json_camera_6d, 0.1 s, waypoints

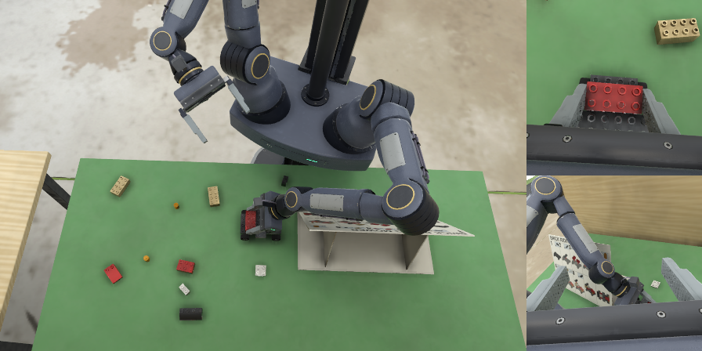R -91 -122 918, 58 81 0, -81 58 -3, 110. L -37 139 1217, -63 33 70, 1 -90 44, 63. Base. Camera 1214, 3 -44 -90
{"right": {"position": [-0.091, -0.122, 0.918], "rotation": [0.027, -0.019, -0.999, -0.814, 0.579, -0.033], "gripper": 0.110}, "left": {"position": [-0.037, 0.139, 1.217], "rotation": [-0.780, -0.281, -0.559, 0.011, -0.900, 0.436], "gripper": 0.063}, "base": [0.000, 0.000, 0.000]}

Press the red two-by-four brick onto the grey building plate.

{"right": {"position": [-0.091, -0.122, 0.918], "rotation": [0.028, -0.020, -0.999, -0.815, 0.579, -0.034], "gripper": 0.110}, "left": {"position": [-0.038, 0.139, 1.218], "rotation": [-0.780, -0.281, -0.559, 0.011, -0.900, 0.436], "gripper": 0.053}, "base": [0.000, 0.000, 0.000]}
